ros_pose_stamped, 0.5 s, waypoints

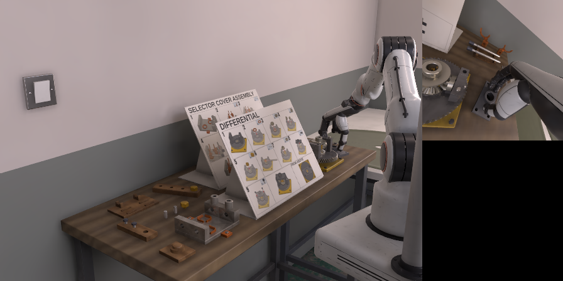R 646 -477 895, -1 1 -100, 100 -6 -1, 46, tips 22 33 177, 34 101 178, 9 100 178, -14 57 94, -30 56 85. Base. Camera -458 970 1457, 77 -57 -29, -60 -80 -2
pose: {position: {x: 0.6455, y: -0.4774, z: 0.8955}, orientation: {x: -0.729, y: -0.684, z: -0.001, w: 0.005}}
gripper: {position: 0.0463}
thumb: {thumb_x: 0.0216, thumb_y: 0.0327, thumb_z: 0.1769}
index: {index_x: 0.0337, index_y: 0.1005, index_z: 0.1785}
middle: {middle_x: 0.0090, middle_y: 0.1001, middle_z: 0.1782}
ring: {ring_x: -0.0141, ring_y: 0.0571, ring_z: 0.0938}
little: {little_x: -0.0305, little_y: 0.0556, little_z: 0.0849}
base: {forward: 0.0000, left: 0.0000, turn_left: 0.000}

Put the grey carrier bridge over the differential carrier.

pose: {position: {x: 0.6453, y: -0.4771, z: 0.8870}, orientation: {x: -0.732, y: -0.681, z: 0.003, w: 0.004}}
gripper: {position: 0.0465}
thumb: {thumb_x: 0.0217, thumb_y: 0.0327, thumb_z: 0.1769}
index: {index_x: 0.0344, index_y: 0.1001, index_z: 0.1780}
middle: {middle_x: 0.0089, middle_y: 0.1001, middle_z: 0.1782}
ring: {ring_x: -0.0141, ring_y: 0.0572, ring_z: 0.0945}
little: {little_x: -0.0302, little_y: 0.0557, little_z: 0.0850}
base: {forward: 0.0001, left: 0.0000, turn_left: 0.000}
